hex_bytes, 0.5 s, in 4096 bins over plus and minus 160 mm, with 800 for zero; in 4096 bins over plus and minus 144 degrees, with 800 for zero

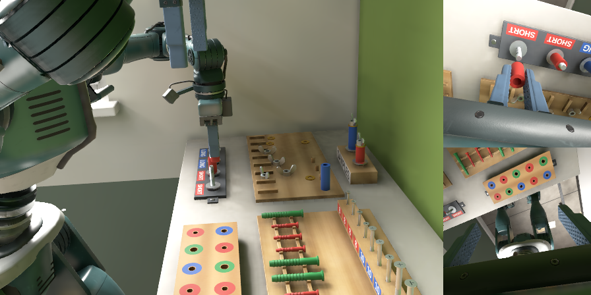R -50 104 650, 0 100 0, -18 0 -98, 110. L -43 379 987, 0 100 0, 0 0 100, 19. Base. Camera 1333, -3 36 93, 100 7 0

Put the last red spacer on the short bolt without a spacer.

80080080080080080000086B801855800800800FFF800800800
